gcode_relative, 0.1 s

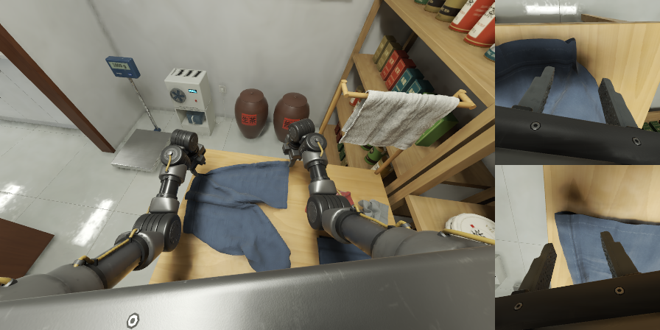R 623 -252 880, 12 2 -99, -99 -4 -12, 57. L 613 164 878, 11 -3 -99, 87 -47 12, 57. Base. Head -6 54. Camera 123 -7 1558, 58 -6 -81, -10 -100 0

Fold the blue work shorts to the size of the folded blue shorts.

T1 G91 G1 X0.2 Y2.4 Z1.4 A-0.4 B0.2 C3.6 S61.1
T2 G91 G1 X-1.0 Y-2.4 Z1.0 A0.3 B0.1 C-2.3 S61.1
